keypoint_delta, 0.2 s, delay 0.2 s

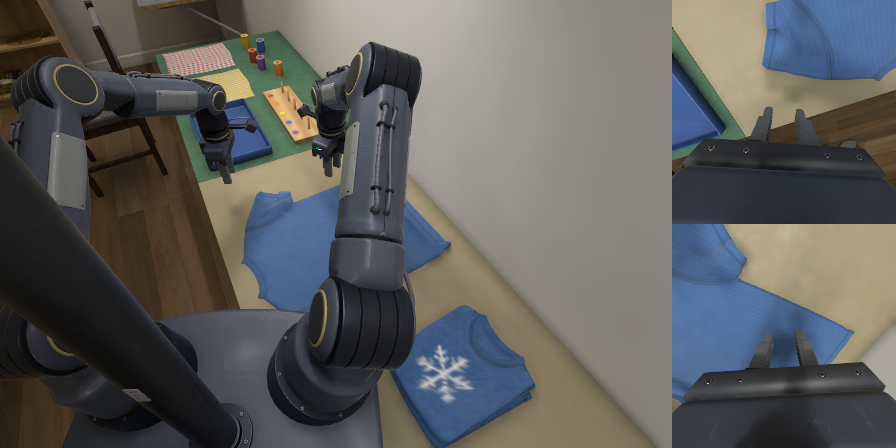R -20 663 780, 0 100 5, 53 -4 85, 32. L -296 661 757, 0 100 -1, -1 -1 -100, 32. Base. Camera 1559, -1 75 66, 100 2 0

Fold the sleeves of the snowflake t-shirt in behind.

R515507507492500518515498499 L509507502499500499502500499 B500500500
